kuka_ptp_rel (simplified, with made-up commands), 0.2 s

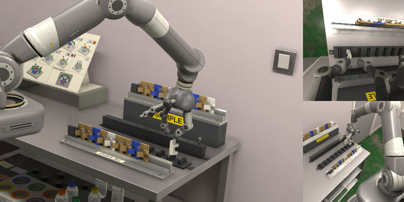R joints 29 50 18 81 -24 65 -133, 662 -148 126, -4 16 -99, -21 96 16, 18, tips 0 -21 176, 30 124 157, 0 20 178, -30 124 157. Torso joints 865. Base. Camera -623 -1369 775, 66 69 -29, 74 -67 8

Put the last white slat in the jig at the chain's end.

PTP_REL {A1 -0.13, A2 2.14, A3 0.06, A4 -0.99, A5 0.09, A6 -1.59, A7 -0.01}
GRIP(18.4)
